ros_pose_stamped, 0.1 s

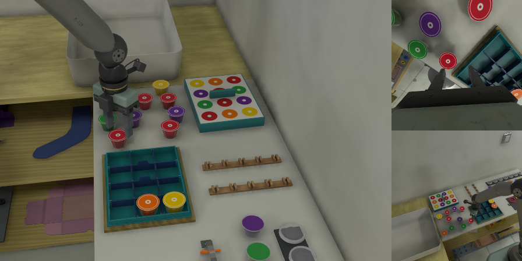R 452 133 79, 0 -1 -100, 71 -71 1, 55. Camera 471 -909 843, 14 79 -60, 99 -17 1
pose: {position: {x: 0.4521, y: 0.1332, z: 0.0788}, orientation: {x: 0.924, y: 0.383, z: 0.000, w: 0.003}}
gripper: {position: 0.0554}

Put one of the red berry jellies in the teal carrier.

pose: {position: {x: 0.4476, y: 0.1588, z: 0.0667}, orientation: {x: 0.924, y: 0.383, z: 0.000, w: 0.002}}
